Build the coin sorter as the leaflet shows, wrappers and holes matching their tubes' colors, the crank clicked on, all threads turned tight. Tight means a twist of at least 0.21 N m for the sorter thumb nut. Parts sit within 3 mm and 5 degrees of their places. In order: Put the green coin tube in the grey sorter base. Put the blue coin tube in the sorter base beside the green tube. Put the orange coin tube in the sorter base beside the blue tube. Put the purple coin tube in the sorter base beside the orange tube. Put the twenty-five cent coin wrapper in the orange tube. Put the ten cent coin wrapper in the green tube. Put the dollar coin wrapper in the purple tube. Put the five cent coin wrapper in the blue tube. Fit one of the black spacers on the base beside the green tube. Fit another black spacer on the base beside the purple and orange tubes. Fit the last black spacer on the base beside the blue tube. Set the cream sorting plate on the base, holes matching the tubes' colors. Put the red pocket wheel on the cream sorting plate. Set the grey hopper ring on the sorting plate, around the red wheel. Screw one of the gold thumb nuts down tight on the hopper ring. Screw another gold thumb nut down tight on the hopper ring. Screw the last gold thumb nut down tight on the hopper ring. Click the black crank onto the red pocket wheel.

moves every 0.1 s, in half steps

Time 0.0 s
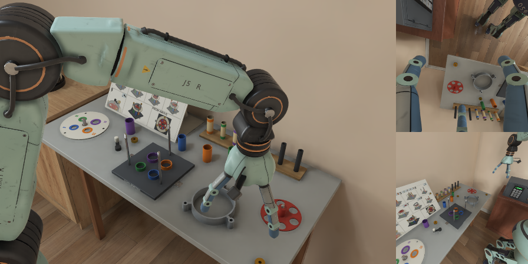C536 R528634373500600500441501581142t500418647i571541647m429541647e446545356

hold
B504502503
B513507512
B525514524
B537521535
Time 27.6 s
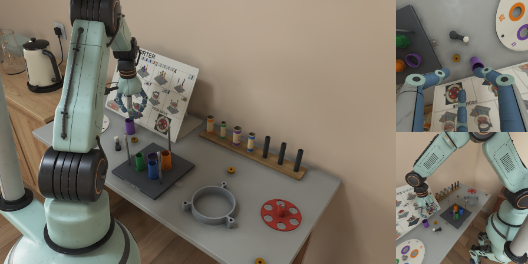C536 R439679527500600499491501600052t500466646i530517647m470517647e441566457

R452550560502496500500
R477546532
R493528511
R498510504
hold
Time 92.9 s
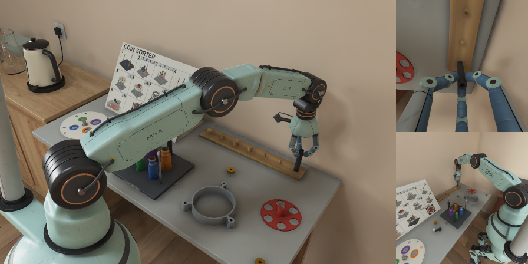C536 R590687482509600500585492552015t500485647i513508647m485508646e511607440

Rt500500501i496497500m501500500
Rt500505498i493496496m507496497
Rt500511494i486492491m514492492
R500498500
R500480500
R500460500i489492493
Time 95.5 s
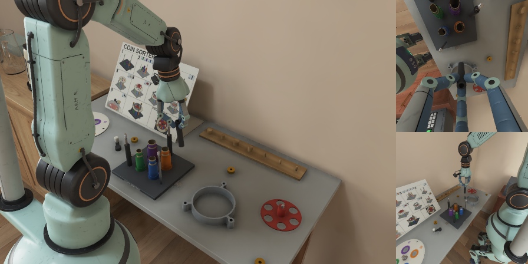C536 R485647464514599495598486516011t500486646i511506646m487507645e441540401

R415486486500508502500
R450510493500506502500
R478516500
hold
R498500500
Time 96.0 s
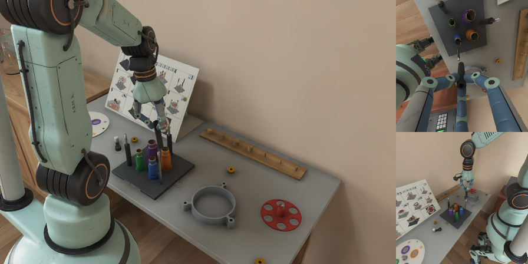C536 R472647462514599494598487512011t500486646i511506646m487507645e439540395

hold
hold
hold
R502498502501500506500
R502496500503500510500
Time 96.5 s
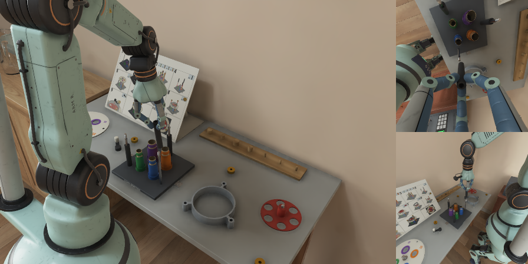C536 R472647462512599495599489511011t500486646i511506646m487507645e439540395

R502496500503500510500t500516491i485488489m515488490
R502496500503500510500
hold
R502500500502500502500
hold
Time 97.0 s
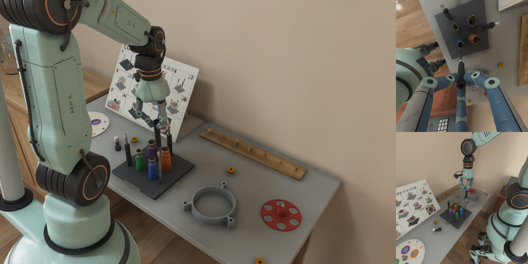C536 R472646462505600497599495511011t500486646i511506645m487506645e438540395

hold
R498512498
R498524498
R500528498500500502500
R500524500
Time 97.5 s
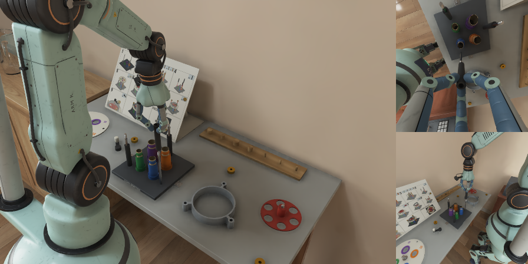C536 R472650462504600497599496511011t500486646i511506645m487506645e439540397

R500528500
R500536500
R500548500
R500560500
R500566500
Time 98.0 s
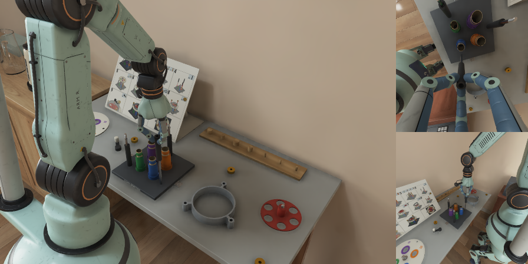C536 R472662462504600497599496511011t500486646i511506645m487506645e443541405

R500568500
R500568500
R500566500
R500564500i486488490m516490490
R500558500
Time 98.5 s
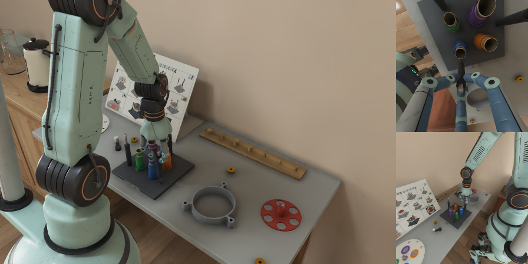C536 R472679462504600497599496511011t500486646i511506645m486506645e450545420

R500544500
R500528502
R500512502
hold
hold
Rt500508496i493494496m508494496
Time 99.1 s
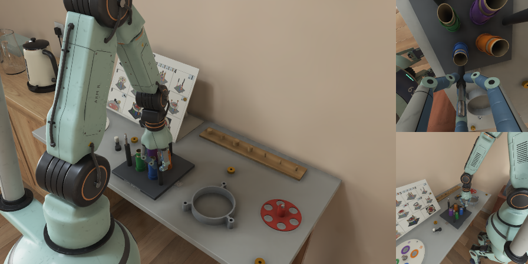C536 R472687462504600497599496511011t500486646i511506645m486506645e453548426

Rt500499500i499500500m501500500
Rt500498500i502501500m498501500
Rt500496500i504502500m497502500
R500500500t500494500i507504500m495504500
Rt500494500i507504500m494505500
Ri505503501m497503501
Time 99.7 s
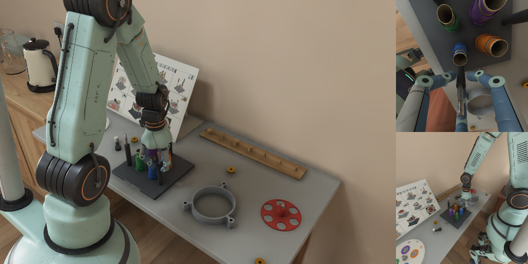C536 R472687462504600497599496511027t500478646i518510646m480511646e453548426

Ri503502501
hold
R500498500m501500500
R500496500
R500492500
R500480500
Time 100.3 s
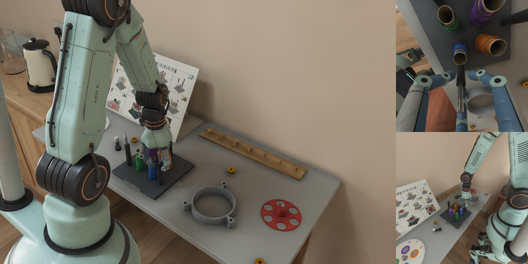C536 R472686462504600497599496511030t500477646i519511646m480512647e452548425

R500464500
R500450500
R500442500
R500434500
R500432500498500500500
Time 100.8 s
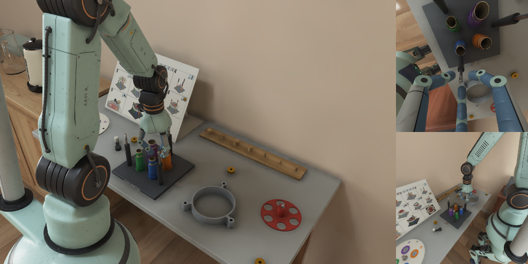C536 R472670462504600497599496511030t500477646i520511646m480512647e446543413

R493422507
R480410518500502500500
R458430540500506502500
R433480566500510502500
R416522584500512502500
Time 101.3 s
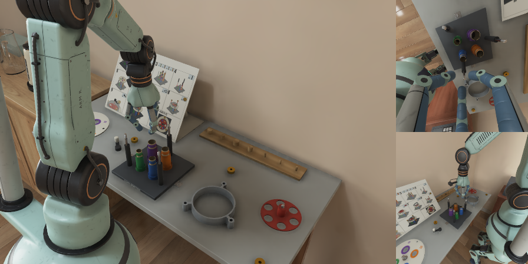C536 R461656473504600497600496506030t500477646i520511646m480512647e442541405

R409536590500512502500
R409538588502512502500
R407538588502512502500
R407540588502512502500
R409540588502512504500
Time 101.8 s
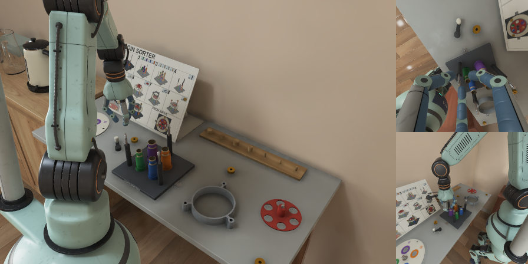C536 R436666496503600497600496495030t500477646i519511646m480512647e441547428

R409538588504512504500
R409538586504512502500
R407540588504512502500
R409540588504510502500
R407540588504510502500
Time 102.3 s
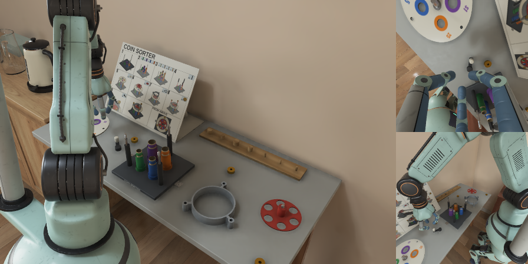C536 R411675519502600498599498485030t500477646i519511646m480512647e431560451

R407540588504512502500
R407542588504512502500
R407542590502512502500
R414548582502512502500
R427558569504510500500
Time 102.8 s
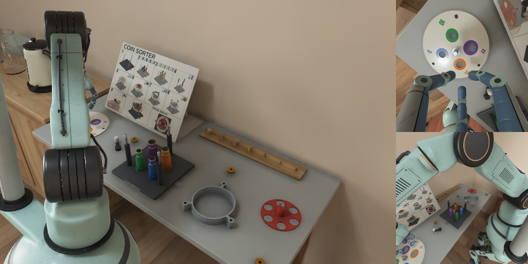C536 R387686541501600498597499474030t500477646i520511646m480512647e416581469

R447564549504506500500
R473564526
R491548509502502502500
R498524502
hold
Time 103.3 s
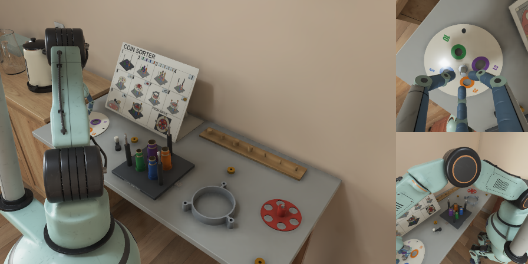C536 R382697547500600499596500472030t500477646i519511646m480512647e411595475

R500502500
hold
R502510502t500504500i496497500m504497500
R505526507
R507538509t500504500i496497500m504497500
R503542506t500504500i496498500m505498500
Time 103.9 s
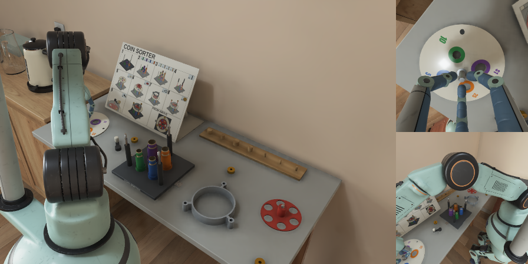C536 R383702548500600500596500472021t500481646i516509647m483509647e411598477

R502534502t500504500i496498500m505498500
R500514500t500504500i495498500m505498500
Rt500504501i495497500m501499500
Rt500504501i495497500
Rt500499500i495497500
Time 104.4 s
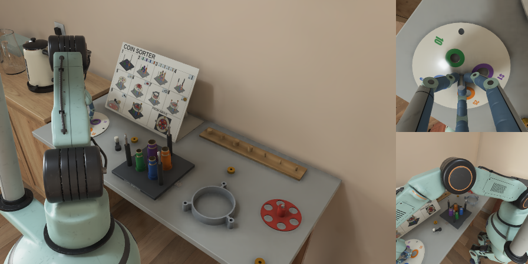C536 R383706548500600500596500472011t500486647i510506647m487508647e411601478

Rt500503498i497498498m504497498
Rt500507496i493496495m509494495
Rt500510496i491495494m512493494
hold
R500488500
R500464500
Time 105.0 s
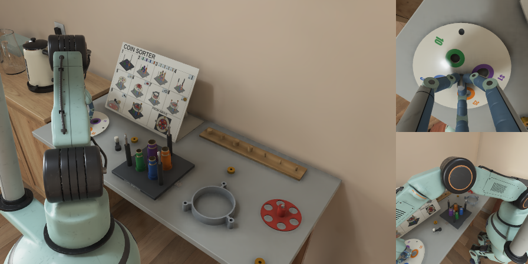C536 R383705548500600500596500472009t500487647i509505646m488508647e411600477

R500430500t500509496i490494494m511492494
R500398500t500510495m512492493
R509380493500498500500t500511495i488493493m513491492
R522380482500490500500t500511494i487492492m514491491
R544396464500480500500
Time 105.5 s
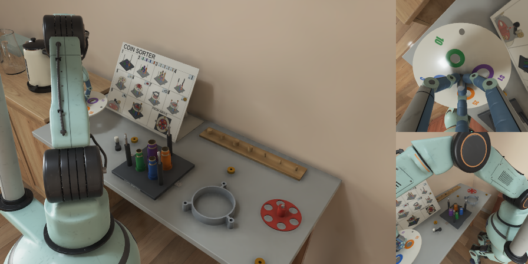C536 R386677545500600501597500477008t500487647i508505646m488507647e414584470

R570426442498470500500
R589454428498462500500i488493492m514491492
R598470419498458500500
R600480417498456498500
R598484419498456498500
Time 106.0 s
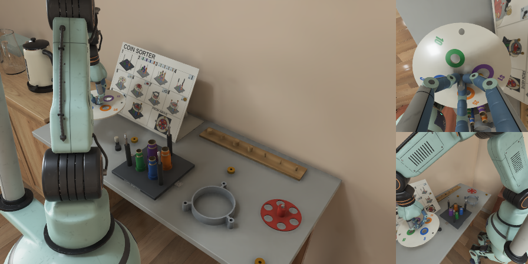C536 R408667527500600500600500509008t500487646i508505646m488507647e428562454

R598484419498456500500
R598484419498456500500
R600484417498456498500
R600484419498456498500
R600484419498456498500
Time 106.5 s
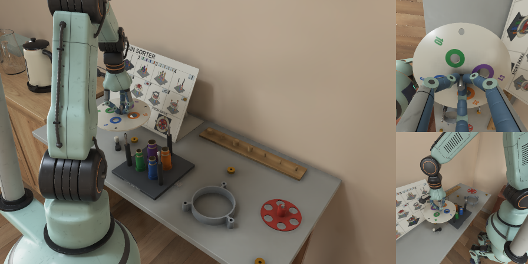C536 R438662503500600500585499552008t500487646i508505646m488507647e440550434

R600484417498456498500
R598484421498458498500
R596484423498458498500m514490492
R578494435498466498500
R550512459498478498500
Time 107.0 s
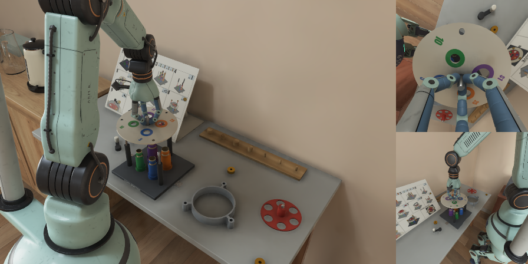C536 R461660484501600501562499578008t500487646i508505646m488507647e445544417

R524520482498488498500
R509512495
hold
hold
hold
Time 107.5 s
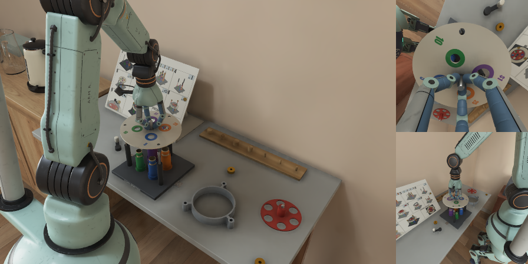C536 R463662483502600500559499580008t500487646i508505646m488507647e446544417

R502508500498500498500
R500514500496498498500
R500516500496498498500
R500514500498498496500
R500508498
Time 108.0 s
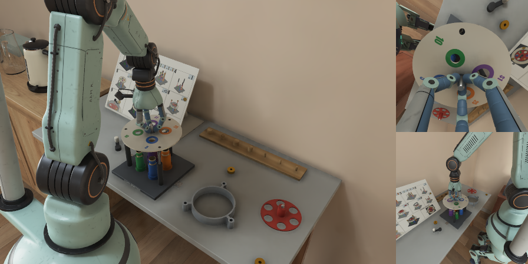C536 R464666483504600498558499581008t500487646i508505646m488507647e446545420

R498502498
hold
hold
R498502500498500502500i489492493m514489491
R496504500
R496504500
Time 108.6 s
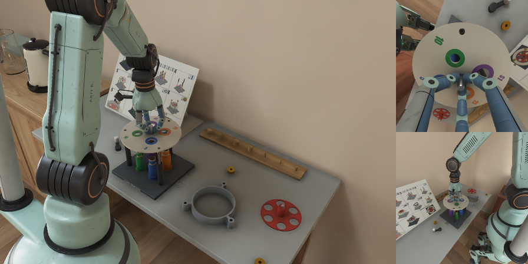C536 R463666482504600497558500581008t500487646i508505646m488507647e446545421

hold
hold
hold
R502504500
R502510500
R500514500
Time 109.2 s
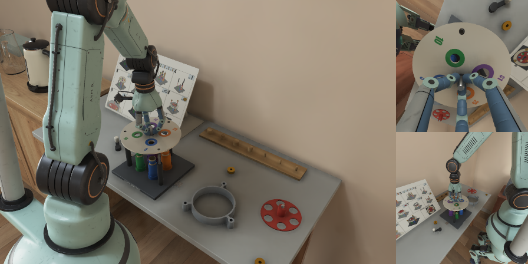C536 R463668482504600497558500581008t500487647i508505646m488507647e447545422

R500514500
R500512498
R500512498
R500508500
hold
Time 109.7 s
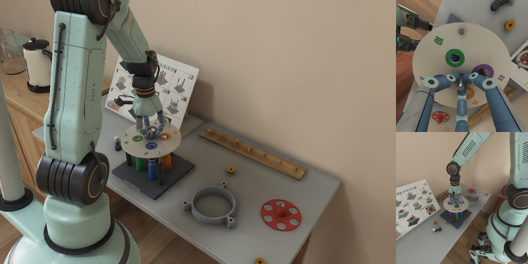C536 R463671482504600497558500581008t500487647i509505646m488507647e447546425

hold
hold
R500502500
R500506500500500502500
R500510500
R500510502t499512495i489494494
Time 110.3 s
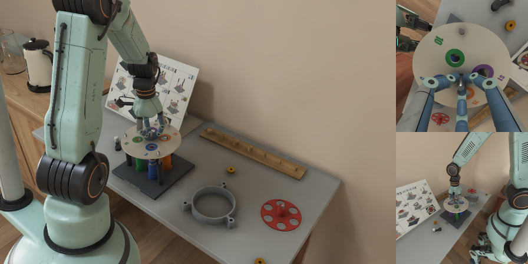C536 R463673482503600497558501581008t500487647i509505646m488507647e448547426

hold
R500500500
hold
hold
R502508500
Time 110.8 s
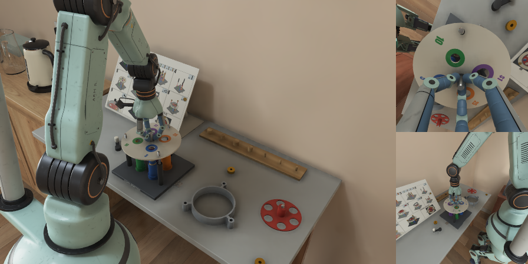C536 R463673482503600497558501581008t500487647i509505646m488507647e448547426

R502516500
R502522500500498502500
R502524500
R500522500
R500516500
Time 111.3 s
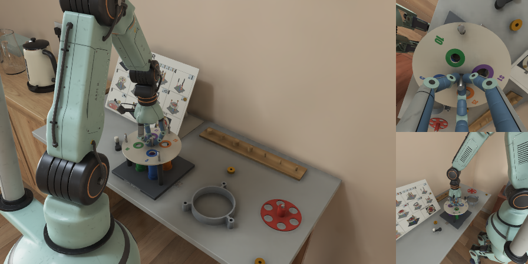C536 R463679482502600497557502582008t500487647i508505646m488507647e449549431

R500508500
Rt499512494i490493494
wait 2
R500500500t500506497i495497497m507495496
Rt500501500i499500500m501500500
Rt500498500i502501500m498501500
Rt500496500i504502500m496502500
Rt500490499i511506499m491505499
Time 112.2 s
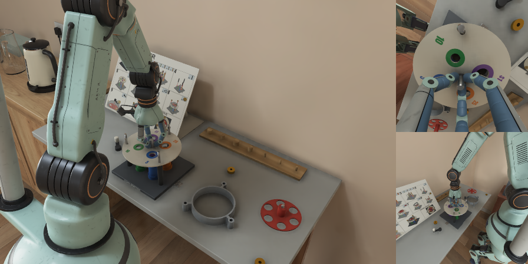C536 R463680482502600497557501582012t500485648i510506647m486508647e450549431

Rt500484499i516509500m487508499
Rt500489499i513507500m491506499
Ri507504501m495503501
Rm499501500
Ri501501500
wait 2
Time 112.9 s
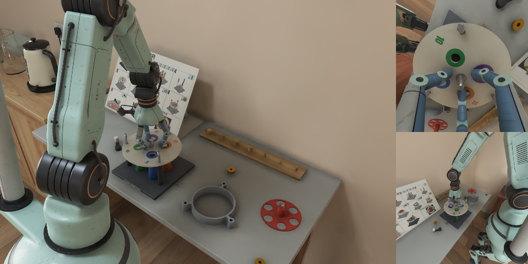C536 R463680482502600497557501582041t500471646i525514646m475515646e449549431

R500496502
R500492500
R500480500
R500462500
R506442499
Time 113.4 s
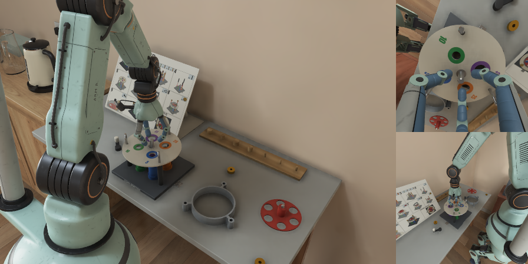C536 R463674482502600497557501582042t500471646i525514646m475515646e448548428

R519424494500502500500
R546440478500504500500
R582486460500508500500
R605520452500510500500
R616532447500510500500
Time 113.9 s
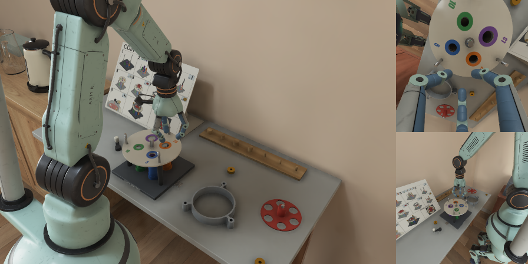C536 R482667474501600498562501578042t500471646i525514646m475515646e450545419

R616534445500510500500
R614532445500510498500
R616532445500510498500
R616534447500510498500
R616534447500510498500
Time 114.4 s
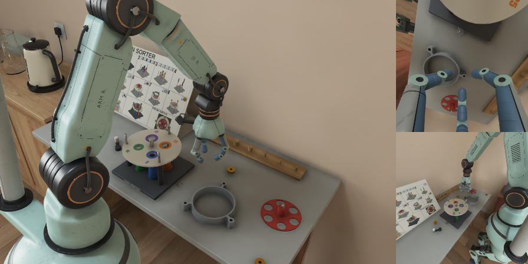C536 R514676459500600499569501572042t500471646i525514646m475515646e464550422

R616534445500510498500
R614532445500510498500
R616532445500510498500
R616534445500510498500
R618534445500510498500
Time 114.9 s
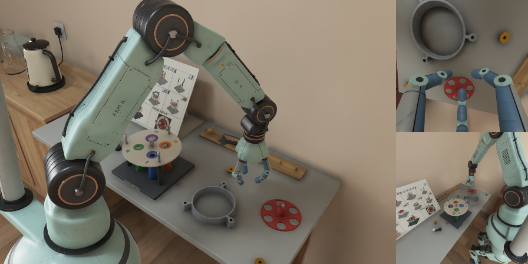C536 R545684444499600500576501565042t500471646i525514646m475515646e484560422

R616534447500508498500
R614534447500508498500
R591534456500508498500
R555538473500506498500
R527534489
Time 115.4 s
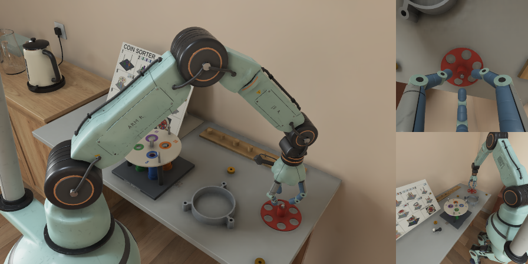C536 R567692434499600500580501560042t500471646i525514646m475515646e502574418

hold
R502504500
hold
hold
R504518500t500504500i496498500m503498500
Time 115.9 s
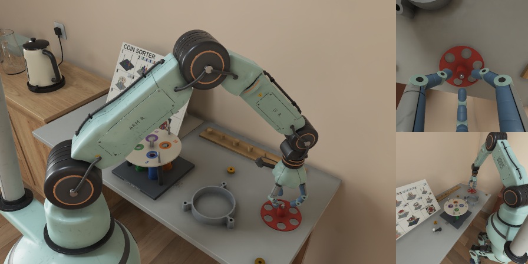C536 R568695433500600500580500560042t500471646i525514646m475515646e503576418

R506536499
R504544498t500504500
R500540500t500504500i496498500m503498500
R498524500t500504500i496498500m503498500
R500508500t500504500i496498500m503498500
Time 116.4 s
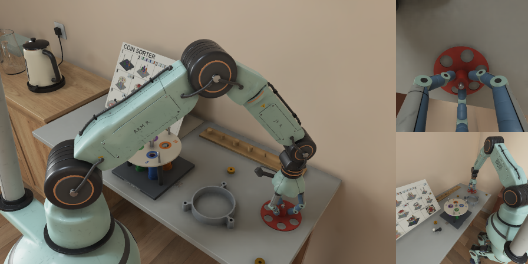C536 R569704433500600500580500560029t500478646i519511646m480512646e507581419

Rt500504500i496498500m503498500
Rt500504500i496498500m503498500
Rt500504500i496498500m503498500
Rt500499500i496497500m504498500
R500496500t500504498i494496497m505497497
R498478502t500512494i485491491m515491492
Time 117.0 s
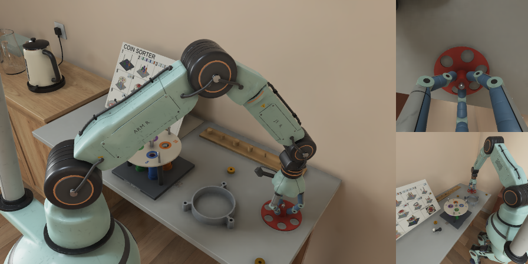C536 R569704433500600500580500560022t500480646i516509647m483510647e507581419

R489458505t500521490i476487484m523487485
R458448520t500521489i476486483m524486484
R424446535
R403448545m524486484
R397450548
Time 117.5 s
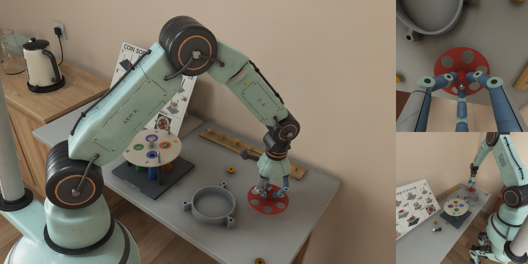C536 R555691440500600500580500560019t500483646i514509646m484509646e494567421

R397452548
R397452548500498502500
R397450548
R397450548
R397452548
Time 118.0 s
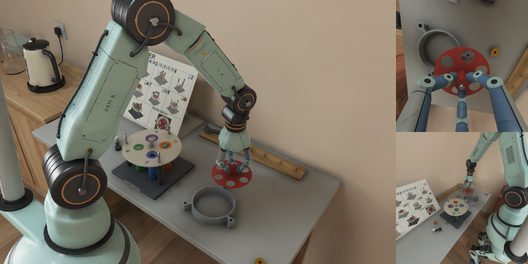C536 R526677453501600500580499561019t500483646i514509646m484509645e472553422

R397452548500498502500
R397452548
R397452548500498502500
R397450550
R395450550
